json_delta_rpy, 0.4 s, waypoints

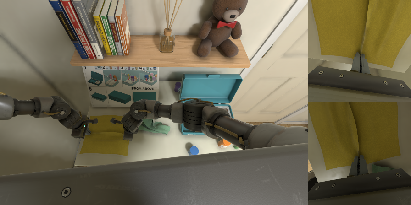R 381 119 816, 4 26 -97, 99 -15 1, 3. L 414 341 814, 0 0 -100, -99 15 0, 2. Base. Head -6 60. Camera 114 -7 1620, 49 -5 -87, -10 -99 0

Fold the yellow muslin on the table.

{"right": {"position": {"x": 3.0, "y": -1.5, "z": 42.4}, "rotation": {"roll": 0.9, "pitch": 4.8, "yaw": 0.5}, "grip": 0.00}, "left": {"position": {"x": 2.5, "y": 0.3, "z": 43.7}, "rotation": {"roll": 0.1, "pitch": 0.4, "yaw": 0.2}, "grip": 0.00}, "base": {"forward": 0.1, "left": 0.0, "turn_left": 0.0}}
